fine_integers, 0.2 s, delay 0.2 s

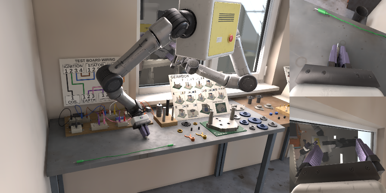R 283 -63 1185, 85 20 48, -52 38 76, 94. L 145 280 782, -77 19 -61, 24 97 0, 9. Base. Camera -616 1082 1411, 65 -67 -35, -71 -70 3
28270,-6331,118483,4606,10433,11524,9400,14470,27950,78236,-2736,-22182,-1342,888,0,0,0

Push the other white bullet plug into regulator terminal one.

28262,-6343,118491,4607,10433,11523,9400,15335,27660,81447,-2984,-22772,-1290,40,5,-6,2
